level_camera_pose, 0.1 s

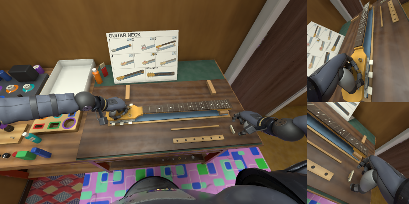R 407 586 278, 0 100 0, -7 0 100, 36, tips 15 11 125, 15 82 126, 6 43 74, -10 40 66, -22 39 60. L -162 586 339, 0 100 0, -79 0 -61, 3, tips 21 -33 107, 18 -58 109, 7 -43 66, -10 -41 58, -21 -40 53. Base. Head -9 54. Camera 1492, 0 81 59, 100 0 0
R602646320500600500493500600036t500500500i500500500m500500500r500500500l500500500 L459647335500600500421500439003t500500500i500500500m500500500r500500500l500500500 B500500500 E500500

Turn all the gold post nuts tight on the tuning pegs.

R602646319500600500493500600036 L460647334500600500414500449000t499476484i505521483m500500498r500499498l500500499
